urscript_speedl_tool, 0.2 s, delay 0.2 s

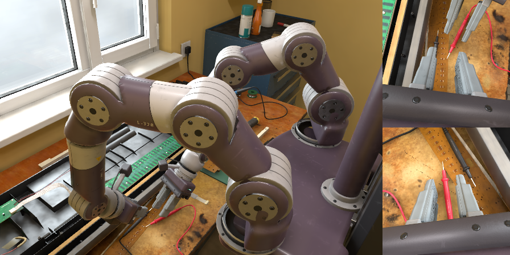R -66 747 638, -52 76 -39, -60 0 80, 30. L -127 680 582, 33 75 57, 81 8 -58, 30. Base. Camera 1553, 2 57 82, 100 -4 0

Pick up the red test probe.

speedl(in_tool([-0.002, 0.002, 0.002, 0.00, 0.00, 0.00]), a=5) # right
rq_move(196) # right
speedl(in_tool([0.000, 0.000, 0.000, 0.00, 0.00, 0.00]), a=5) # left
rq_move(173) # left
set_base([0.000, 0.000, 0.00])
